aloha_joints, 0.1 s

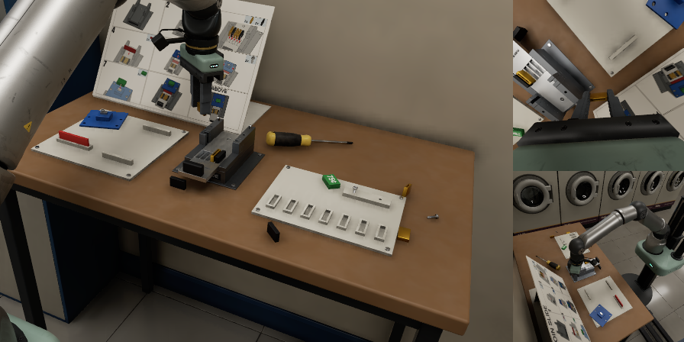R joints 0 50 6 62 -5 68 42, 703 43 85, 1 0 -100, 58 81 1, 31. Torso joints 478. Camera -150 -404 513, 80 29 -52, 38 -92 7
[-0.006, 0.871, 0.112, 1.078, -0.090, 1.190, 0.735, 0.28, 0.478]

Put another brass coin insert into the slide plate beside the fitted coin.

[0.004, 0.743, 0.060, 1.249, -0.050, 1.151, 0.911, 0.00, 0.478]
